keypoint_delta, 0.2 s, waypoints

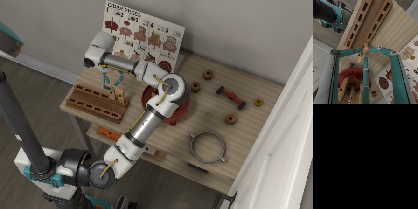R -219 1437 941, 0 100 0, 37 0 93, 28, tips 0 -20 199, 18 10 199, -18 10 199. Base. Camera 1595, 0 87 50, 100 1 0

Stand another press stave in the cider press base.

R500520500498500496502500504t500500500i500500500m500500500 B500501500
